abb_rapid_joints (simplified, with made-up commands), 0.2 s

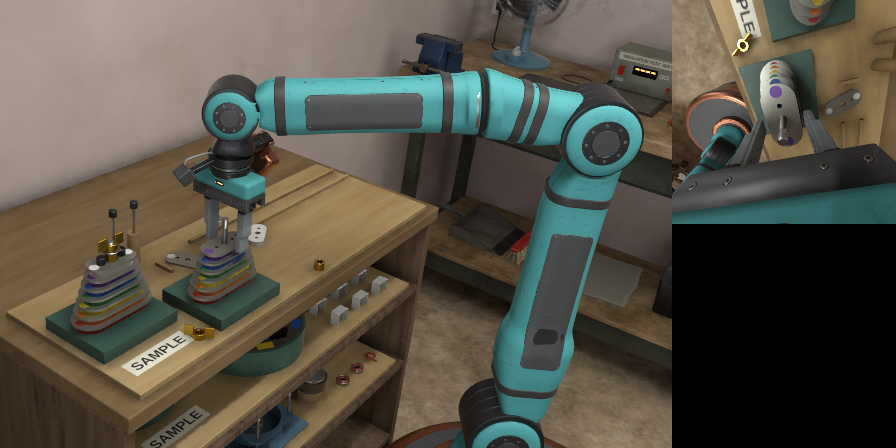R joints -40 -7 104 0 83 124, 460 339 128, 0 0 -100, 99 10 0, 53. Camera -362 1136 772, 53 -71 -47, -76 -64 10
MoveAbsJ [-40.4,-7.1,104.1,-0.1,82.9,124.5], v10, fine, tool0;
g_MoveTo 53.2;

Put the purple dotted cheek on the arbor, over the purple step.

MoveAbsJ [-40.4,-7.0,104.1,-0.1,83.0,124.5], v10, fine, tool0;
g_MoveTo 58.1;
